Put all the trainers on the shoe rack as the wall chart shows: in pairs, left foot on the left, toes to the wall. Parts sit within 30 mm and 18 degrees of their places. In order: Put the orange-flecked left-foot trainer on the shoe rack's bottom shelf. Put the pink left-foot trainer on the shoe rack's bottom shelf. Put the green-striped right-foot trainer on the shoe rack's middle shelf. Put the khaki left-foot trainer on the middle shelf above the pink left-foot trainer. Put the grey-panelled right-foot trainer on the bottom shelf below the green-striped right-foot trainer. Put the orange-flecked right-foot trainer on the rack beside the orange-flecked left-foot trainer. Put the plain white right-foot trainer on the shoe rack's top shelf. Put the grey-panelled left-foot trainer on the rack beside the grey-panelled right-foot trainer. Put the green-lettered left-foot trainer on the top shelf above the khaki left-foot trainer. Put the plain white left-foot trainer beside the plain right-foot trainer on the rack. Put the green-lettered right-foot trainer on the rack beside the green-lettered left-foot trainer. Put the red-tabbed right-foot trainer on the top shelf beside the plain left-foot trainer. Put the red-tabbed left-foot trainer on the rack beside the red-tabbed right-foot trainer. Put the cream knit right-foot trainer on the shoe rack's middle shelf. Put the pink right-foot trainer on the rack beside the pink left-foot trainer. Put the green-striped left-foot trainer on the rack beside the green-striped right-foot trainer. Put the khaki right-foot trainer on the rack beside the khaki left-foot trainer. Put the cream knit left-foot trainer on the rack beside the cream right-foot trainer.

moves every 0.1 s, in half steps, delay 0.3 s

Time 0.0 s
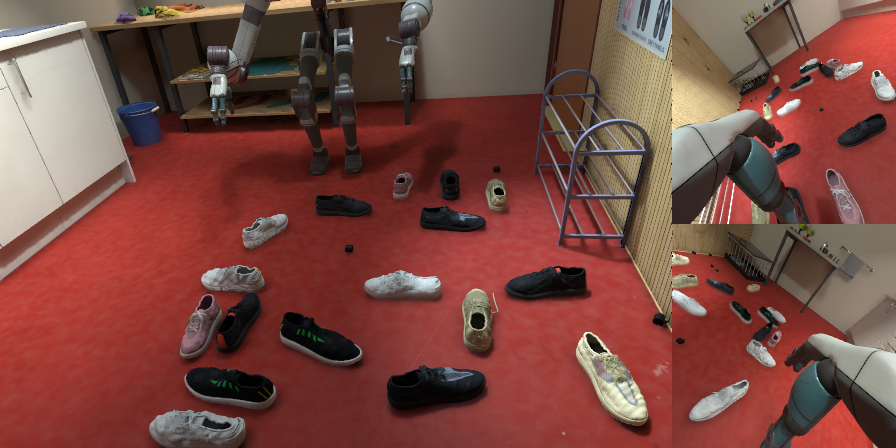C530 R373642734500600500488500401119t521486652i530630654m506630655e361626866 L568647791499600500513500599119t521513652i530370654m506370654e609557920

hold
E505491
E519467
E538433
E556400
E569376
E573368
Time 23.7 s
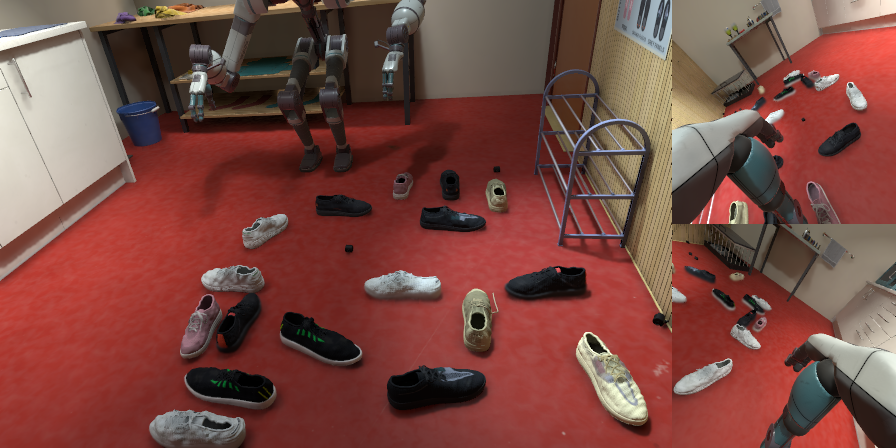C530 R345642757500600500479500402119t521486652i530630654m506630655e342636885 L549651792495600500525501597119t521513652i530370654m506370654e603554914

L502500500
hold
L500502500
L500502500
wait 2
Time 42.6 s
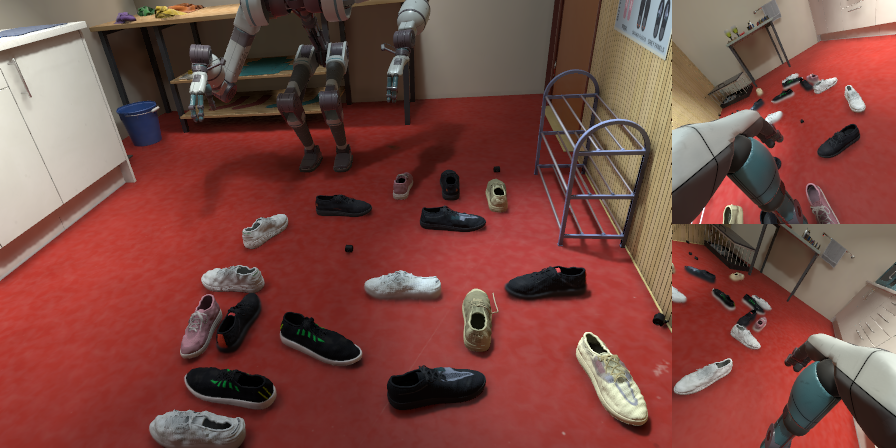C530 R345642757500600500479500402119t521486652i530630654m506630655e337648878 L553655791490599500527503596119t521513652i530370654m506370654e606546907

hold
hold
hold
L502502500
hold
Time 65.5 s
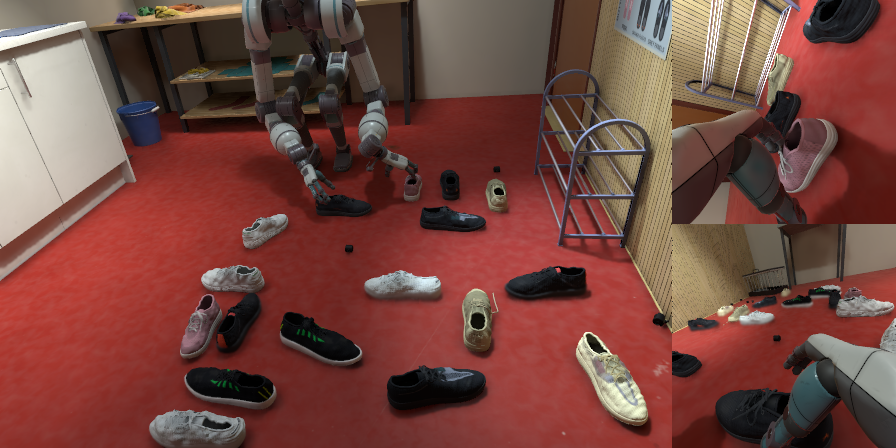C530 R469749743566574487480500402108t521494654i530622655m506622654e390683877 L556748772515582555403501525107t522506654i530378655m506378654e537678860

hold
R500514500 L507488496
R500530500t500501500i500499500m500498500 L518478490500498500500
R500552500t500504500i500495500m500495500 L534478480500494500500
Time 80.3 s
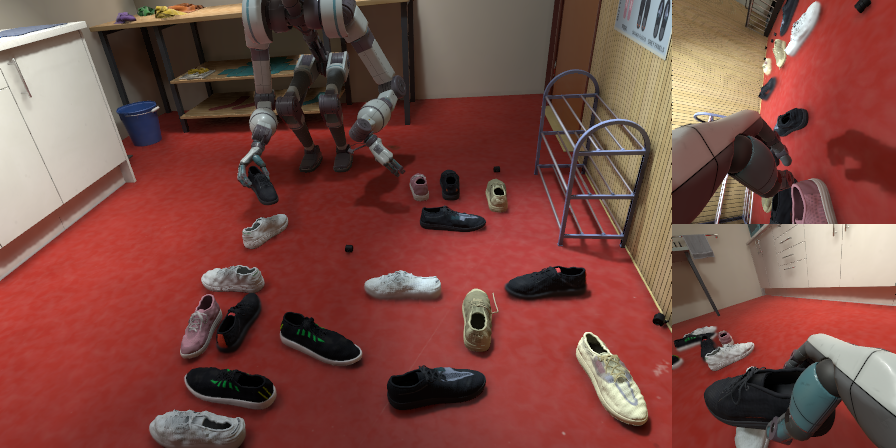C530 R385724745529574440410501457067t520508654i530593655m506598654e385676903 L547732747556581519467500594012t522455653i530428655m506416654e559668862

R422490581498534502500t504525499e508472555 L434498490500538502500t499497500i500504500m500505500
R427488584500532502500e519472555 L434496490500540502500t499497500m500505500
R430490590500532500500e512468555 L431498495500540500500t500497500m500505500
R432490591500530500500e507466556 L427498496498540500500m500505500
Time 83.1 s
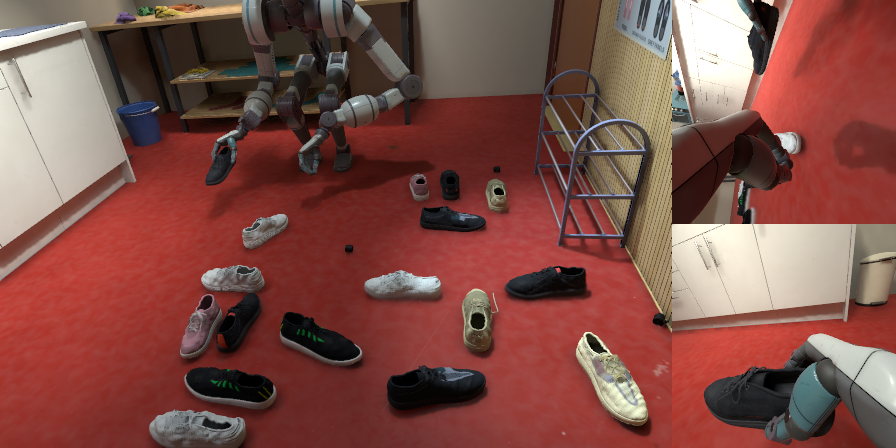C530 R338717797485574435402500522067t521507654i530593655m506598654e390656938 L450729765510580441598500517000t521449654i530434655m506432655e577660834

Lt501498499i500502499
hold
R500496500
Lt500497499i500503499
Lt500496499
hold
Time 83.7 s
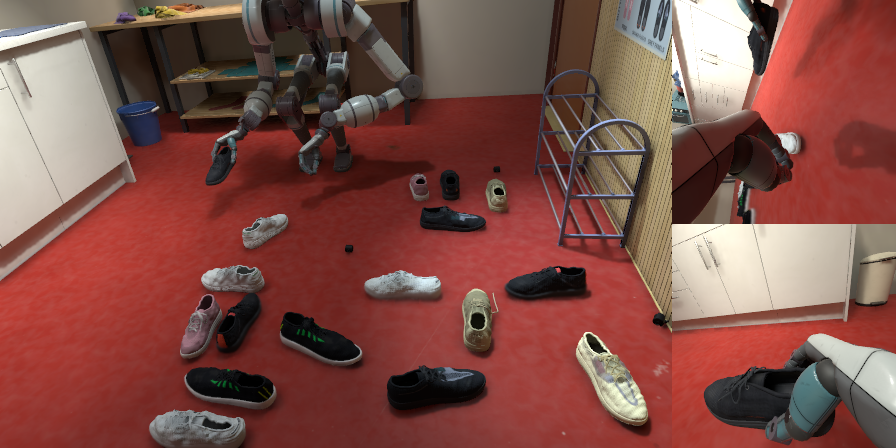C530 R338717797485574435402500522067t521507654i530593655m506598654e390656938 L450729765510580441599500517000t521449653i530434655m506433655e577660833

hold
hold
Lt500504501i500496501m500494501
Lt500528503i500480503m500475503
Lt499550501i501457502m500452501
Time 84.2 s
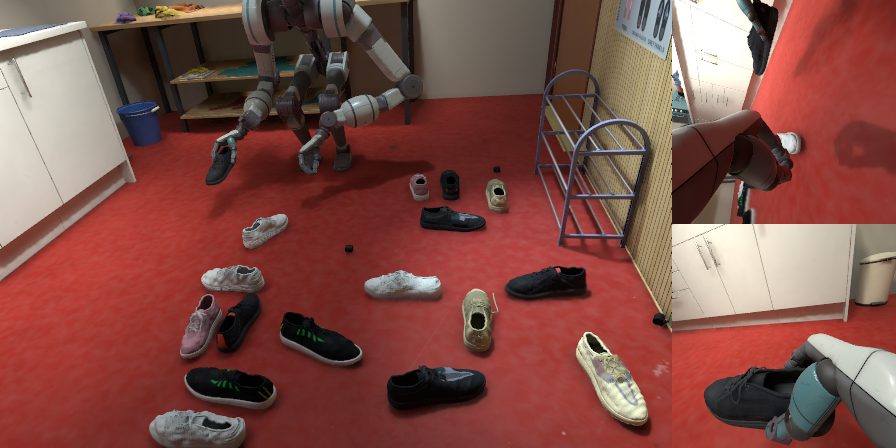C530 R338716797485574435402500522067t521507654i530593655m506598654e390656938 L450729765510580441599500517000t521448653i530434655m506433655e577660833

Lt501546500i499455500m500460500
Lt501534497i499469498
Rt503525498m500493499 Li499482496m500486497
Lm500491498
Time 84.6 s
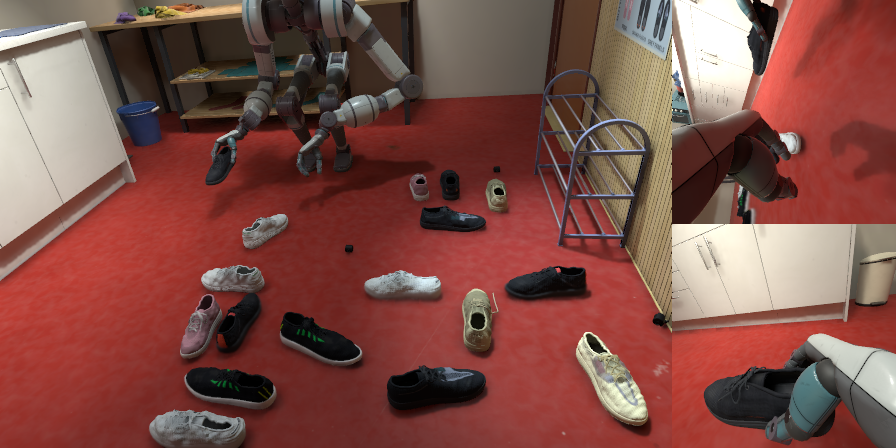C530 R338716797485574435402500522067t521507654i530593655m506598654e390656938 L450729765510580441599500517060t520482656i531405659m506399658e577660833

hold
hold
L510500491500494500500i500499500e502496500
L525500482500488500500
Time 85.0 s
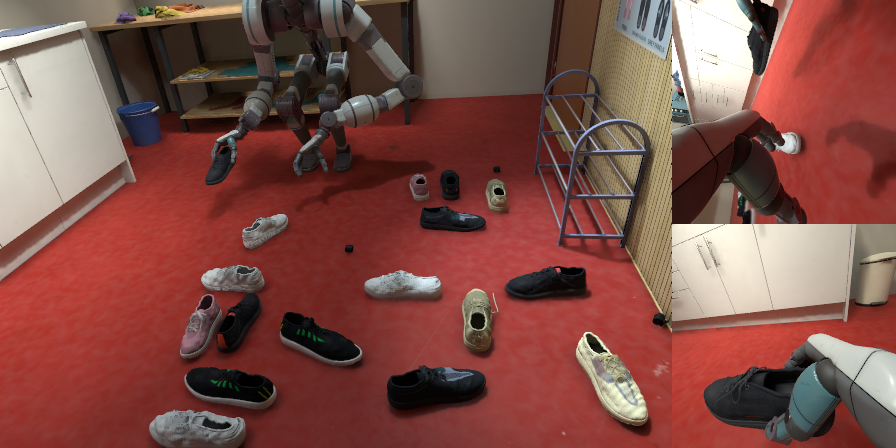C530 R338716797485574435402500522067t521508654i530593655m506598654e390656938 L450729765510580441599500517106t522506653i530379655m506379654e577660833

L546502467500478500500
L566504456500468500500
L577502450500462500500
L581502451500462500500e504498534
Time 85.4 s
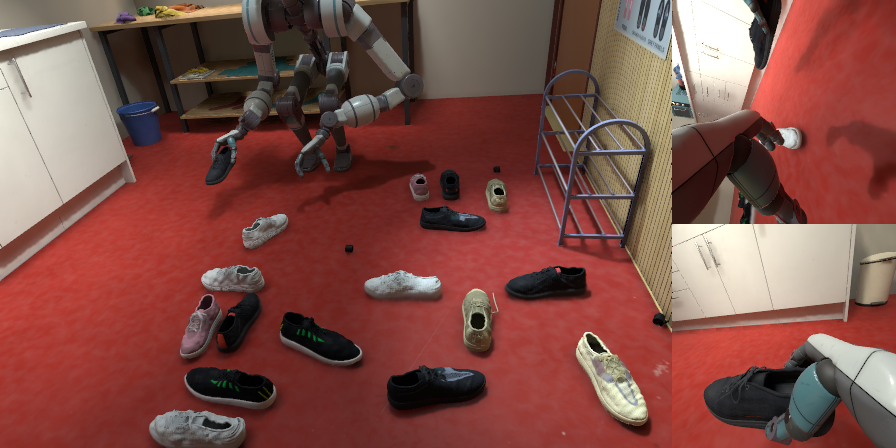C530 R338716797485574435402500522067t521508653i530593655m506598654e390655938 L454729763513580442597500523108t521506653i530378654m506378654e577660834

L586502454500460500500e503498530
L587504458500460498500e501498531
L588502462498460498500e495500534
L588502464498460498500e495502532
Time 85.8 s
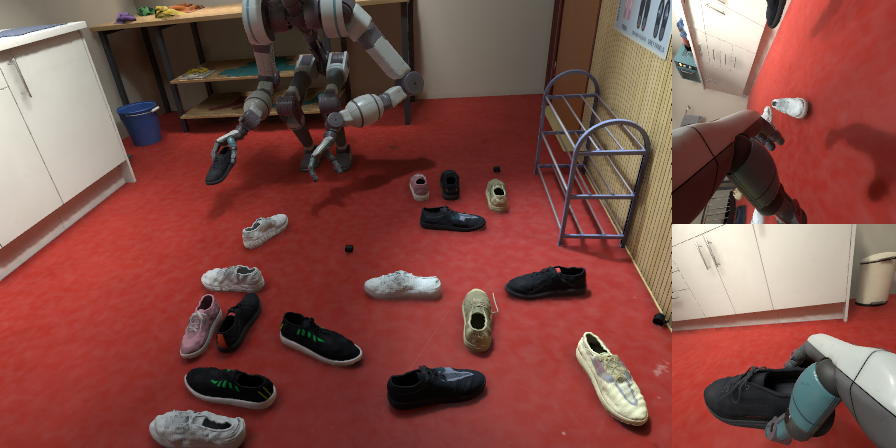C530 R338716797485574435402500522067t521508653i530593655m506598654e390655938 L471730753527581448588501547108t522506653i530378654m506378654e579659841

L589504469500458500500e493504530
L588502472500458500500e490504527
L587502476500460498500e490504527
L587502478500460498500e487506525
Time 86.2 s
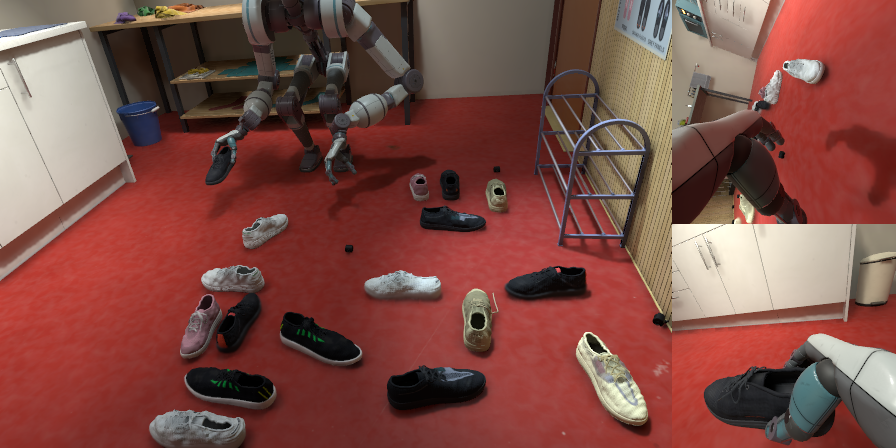C530 R338716797485574435402500522067t521508653i530593655m506598654e390656938 L490731745541581458571500571108t522506653i530378654m506378654e579658847

L587504484500460498500e487508523
L585502487500460498500e484508522
L584502491500460498500e482510520
L583502496500460498500e482510520
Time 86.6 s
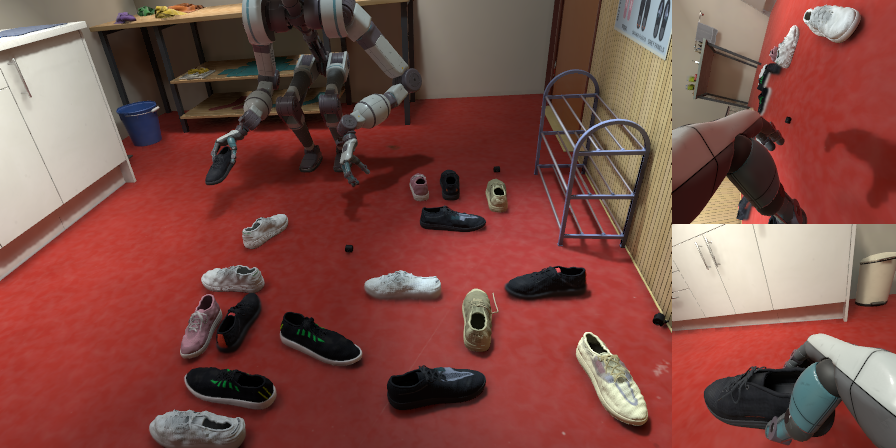C530 R338716797485574435402500522067t521508653i530593655m506598654e390655938 L509731741551581472547500588108t522506653i530378654m506378654e577659852

L580504498500460500500e480512519
L578502499500460500500e479512515
L577502503500460498500e476512514
L574504508500460498500e476514512
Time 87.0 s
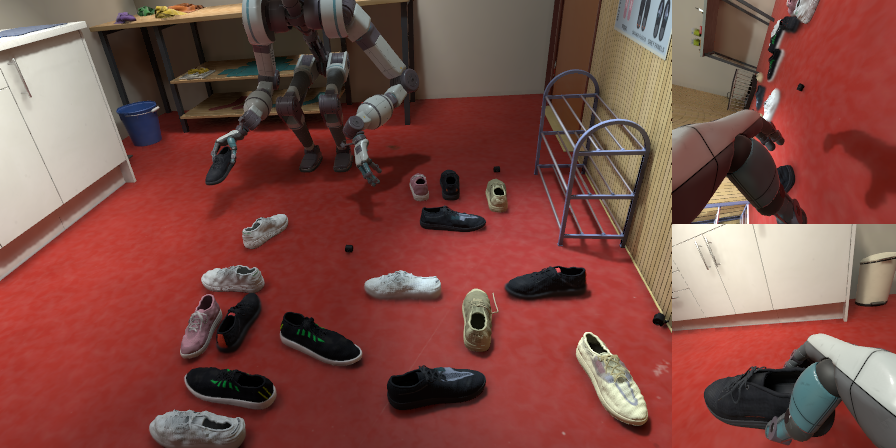C530 R338716797485574435402500522067t521508653i530593655m506598654e390656938 L526732740557581488521500598108t522506653i530378654m506378654e575660856

L572504510500460498500e474516510
L568502511500460500500e473516508
L565502514500460500500e470516505
L561504517500460498500e470518503
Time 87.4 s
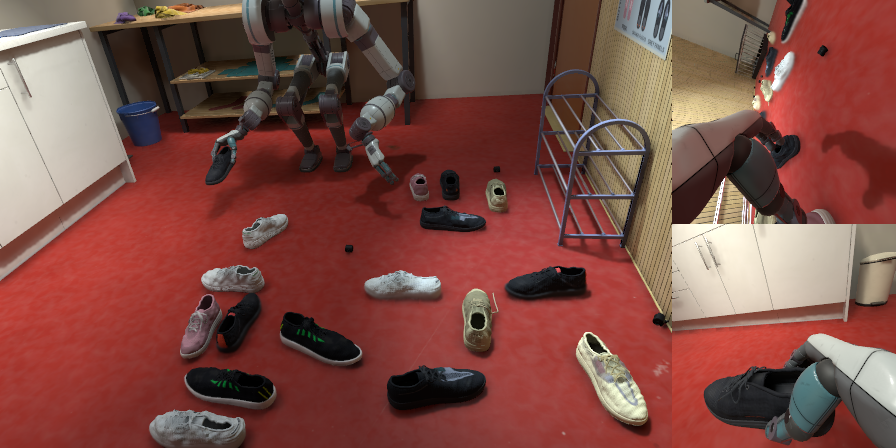C530 R338716797485574435402500522067t521508653i530593655m506598654e390656938 L542732741558581505492500600108t522506653i530378654m506378654e570662859

L557504518500460498500e469520501
L555502518500460500500e469520497
L551502519500460500500e468518495
L548502522500460498500
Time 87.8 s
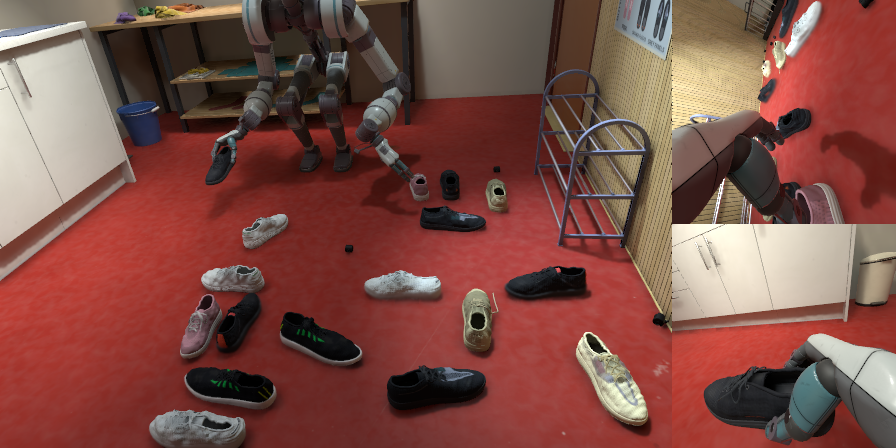C530 R338716797485574435402500522067t521508653i530593655m506598654e390656938 L556733745554582521464500593108t522506653i530378654m506378654e565665861

L542504523502460498500
L538504524502460500500
L536504523500460500500
L532504524500460500500
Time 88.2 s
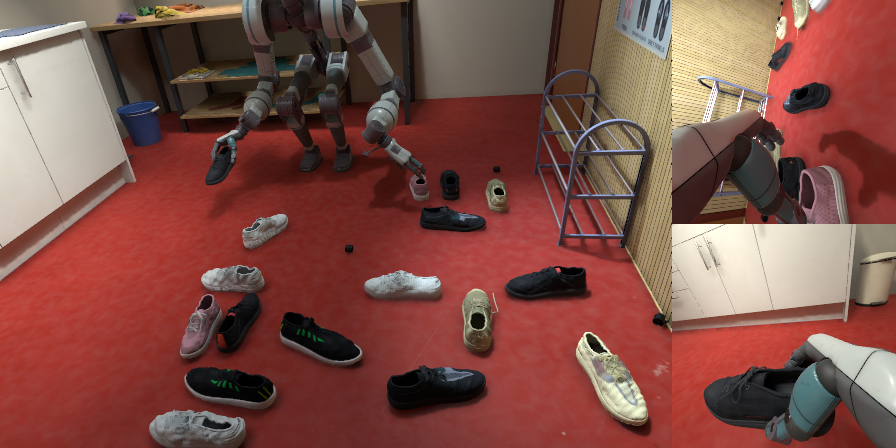C530 R338716797485574435402500522067t521508653i530593655m506598654e390656938 L567734750546582535438500579108t522506653i530378654m506378654e559669861

L530502522500460500500
L525502521502460500500e472516478
L521502522502462498500e474514475
L517504521500462498500e471514474
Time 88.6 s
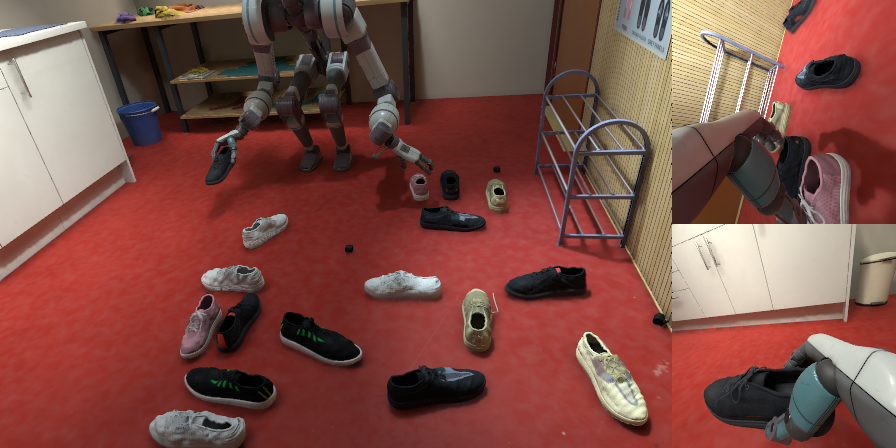C530 R338716797485574435402500522067t521508653i530593655m506598654e390656938 L573734756533582547418500557108t522506653i530378654m506378654e551673859

L515504519500460500500
L512504516500460500500e454520467
L507508515502464500500e450520468
L503516512502468500500e460516468
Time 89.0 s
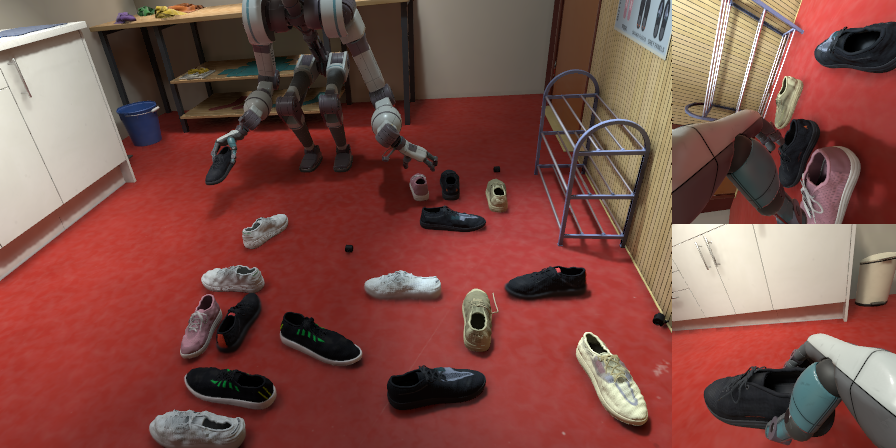C530 R338716797485574435402500522067t521508653i530593655m506598654e390656938 L578735760518582554405500532108t522506653i530378654m506378654e545676854

L502536508502476500500e473510473
L501552504500486500500
L500554502500494498500
L500544500
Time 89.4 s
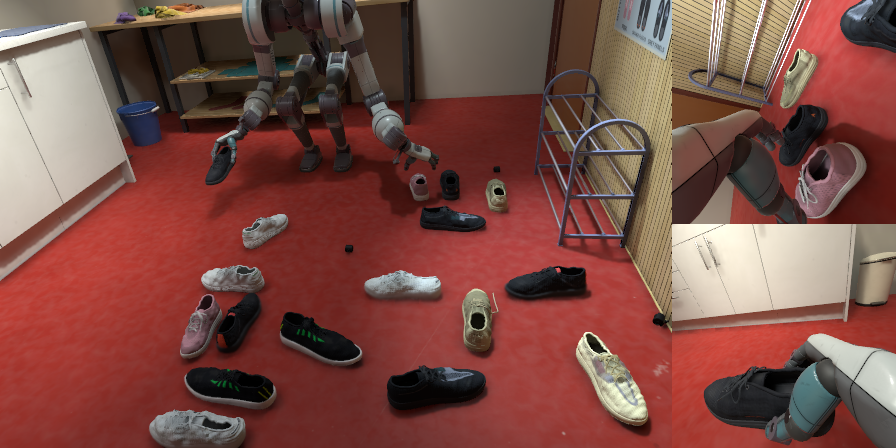C530 R338716797485574435402500522067t521508653i530593655m506598654e390656938 L578738763503582557400500506108t522506653i530378654m506378654e536680848

L500526500
hold
hold
hold
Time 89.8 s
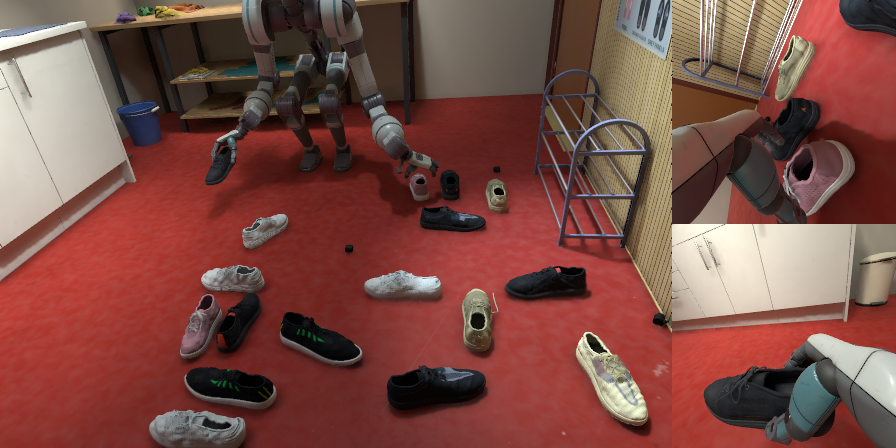C530 R338716797485574435402500522067t521508653i530593655m506598654e390656938 L579748764501582558400500502108t522506653i530378654m506378654e532681844

L500514500t500498500i500503500m500502500
L500530500t500494500i500506500m500506500
L498552500t500491500i500509500m500509500
L498568500t500490500i500510500m500510500
L500570500t500490500i500510500m500511500
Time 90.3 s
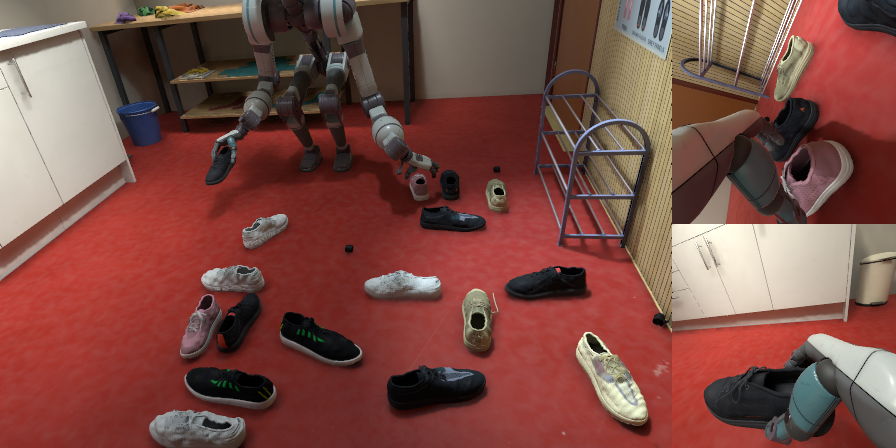C530 R338716797485574435402500522067t521508653i530593655m506598654e390656938 L579749764502582557400500502107t522506653i530379654m506378654e532681844

L500558500t500489500i500511500m500511500
L500534500t500489500i500511500m500511500
L500514498t500490500i500511500m500511500
Lt500490500i500499500m500511500
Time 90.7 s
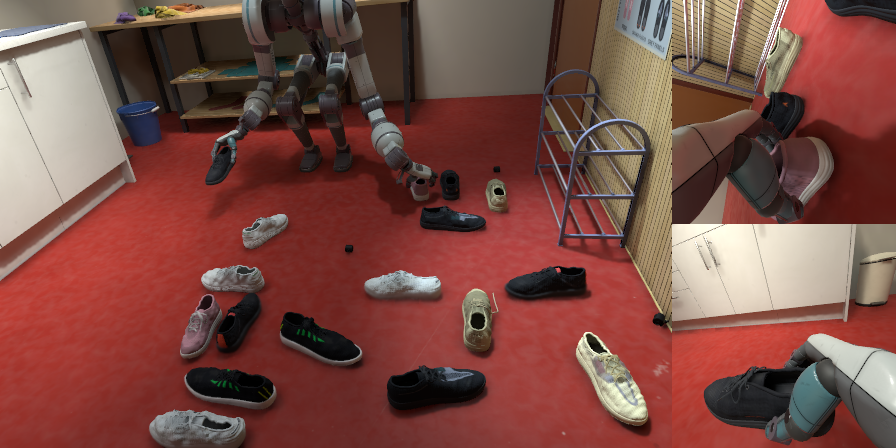C530 R338716797485574435402500522067t521508653i530593655m506598654e390656938 L578762764501581558400500502084t522495653i530391654m506390654e530682841

Lt500501500i501501500m500499500
Lt501490499i501507499m500501499
Lt502480498i500516499m501505499
Lt502472496i500520498m501509498
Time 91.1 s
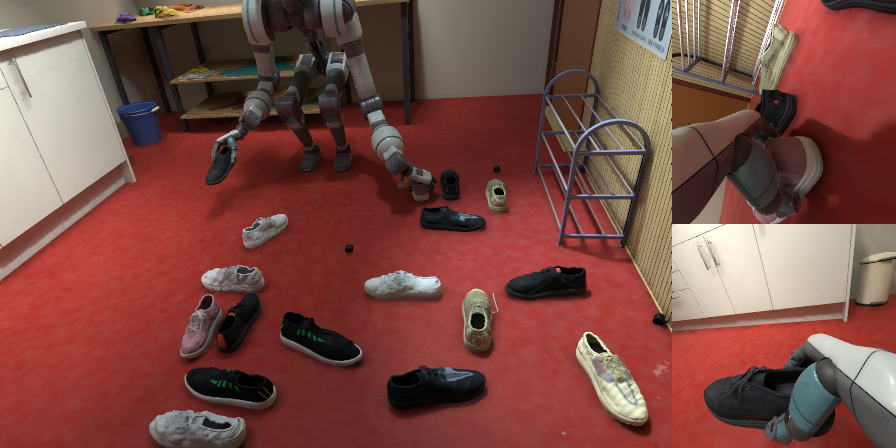C530 R338716797485574435402500522067t521508653i530593655m506598654e390656938 L579766764502582557400501502068t521486654i529396654m505400655e529682839

L500502500
L500500500t502472495i500522497m500511498
L500492500
L500478500
L500452500
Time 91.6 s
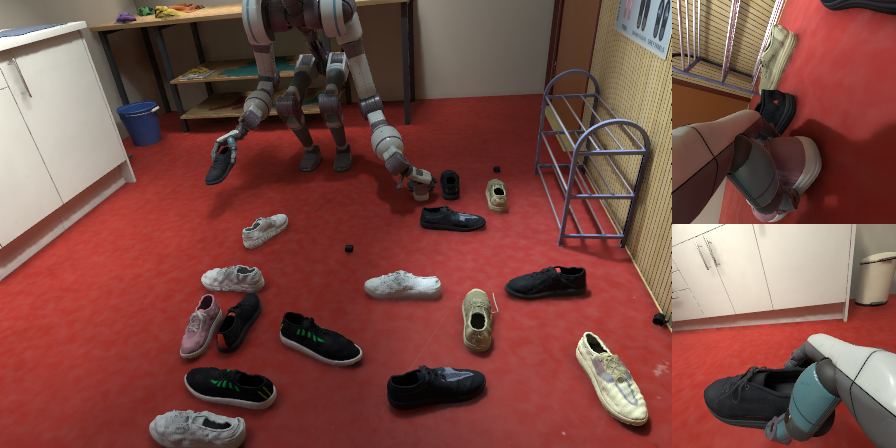C530 R338716797485574435402500522067t521508653i530593655m506598654e390656938 L579766764502582557400501502062t521482653i529399654m506402654e529682840

L500428500e517496521
L500406500
L500394500
L496398499502504502500
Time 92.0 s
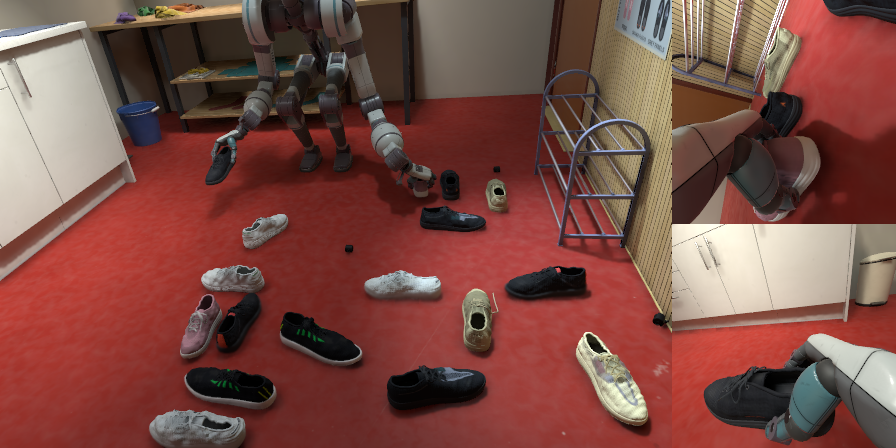C530 R338716797485574435402500522067t521508653i530593655m506598654e390656938 L578758764502582557400501502059t522481653i529401654m506403654e531682843

L492414500502510502500
L483444498502520502500
L474470494502528500500
L468488493502534500500
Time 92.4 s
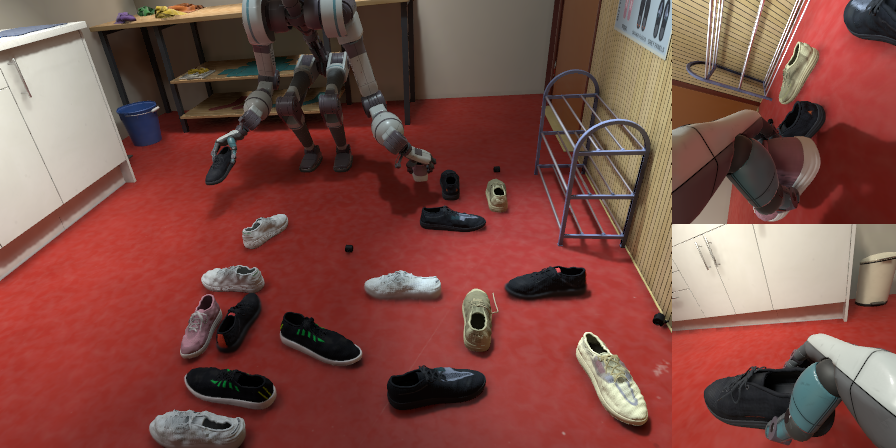C530 R338716797485574435402500522067t521508653i530593655m506598654e390656938 L578739764503582557400500505059t522481653i529401654m506403654e533681847

L465494491502538500500e526488533
L463498492502540500500e528486535
L459498491502540500500e526486533
L457496491500538500500e523486530
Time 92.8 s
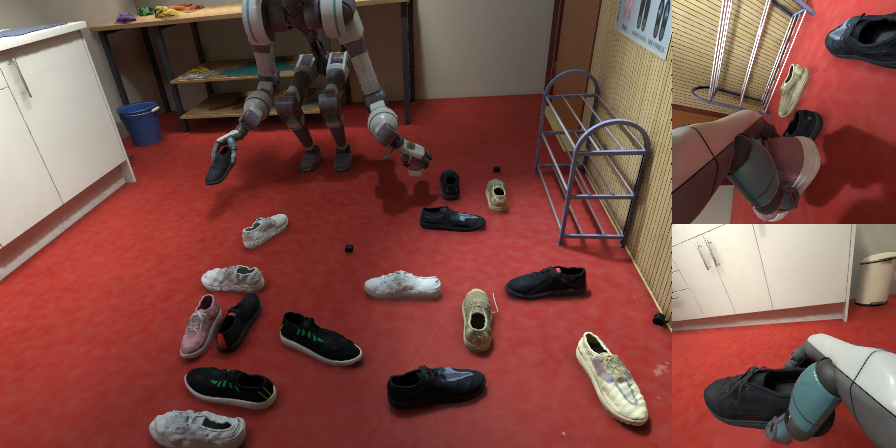C530 R338716797485574435402500522067t521508653i530593655m506598654e390656938 L573733762515582555403500526059t522481653i529401654m506403654e537679853

L457496491500538500500
L457498489500538502500
L455498490500540502500
L451498491500540500500
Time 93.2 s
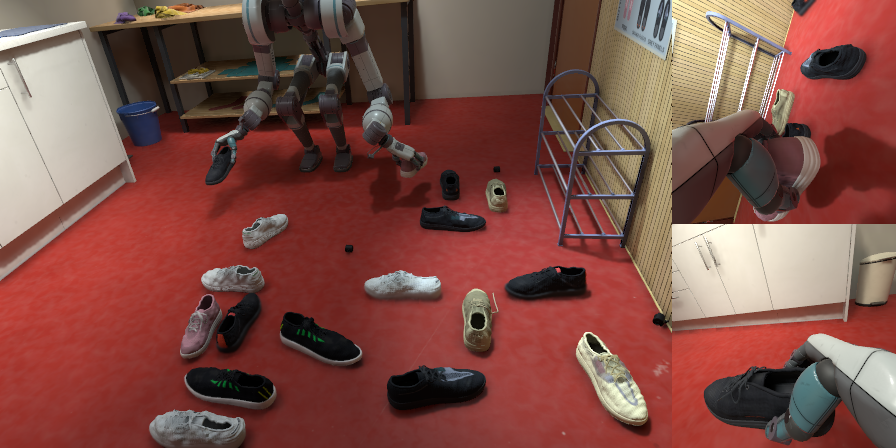C530 R338716797485574435402500522067t521508653i530593655m506598654e390656938 L565732760531581549415501553059t522481653i529401654m506403654e542676860

L449498491500538500500
L448496489500538500500e533484511
L446496490500538500500e535482509
L444496490500540500500
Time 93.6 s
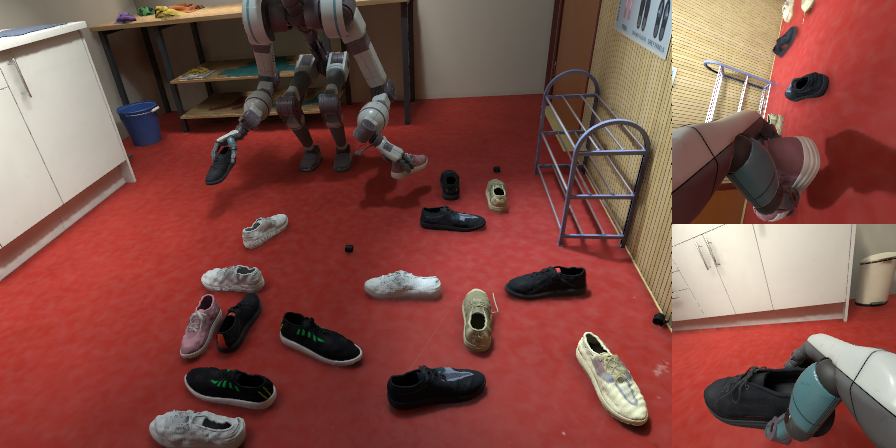C530 R338716797485574435402500522067t521508653i530593655m506598654e390656938 L555732758544581538434501575059t522481653i529401654m506403654e548673865

L443498492500540500500
L443498492500538500500
L441498493500538502500
Ri499483496m501493499 L439496493500540500500e534484494
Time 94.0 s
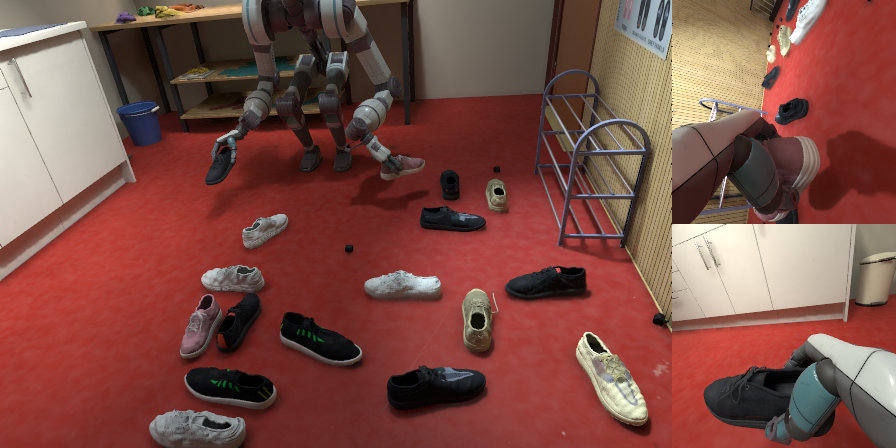C530 R338716797485574435402500522067t521508653i530593655m506598654e390656938 L544731755554581524458501591059t522481653i529401654m506403654e554670867

L438496496500540500500e535484492
L436498496500538500500e530486489
L434498499500538500500
L434496499500540500500
